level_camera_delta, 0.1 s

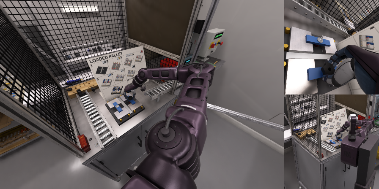R -81 452 452, 0 100 -1, -100 0 4, 27, tips 13 19 104, 19 59 105, 5 58 105, -9 35 47, -18 35 42. Base. Head -60 43. Camera 516, 0 68 73, 100 0 0

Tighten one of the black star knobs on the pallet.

R499500499501519500485t506537483i498479493m500482493r500500500l501499501 B500500500
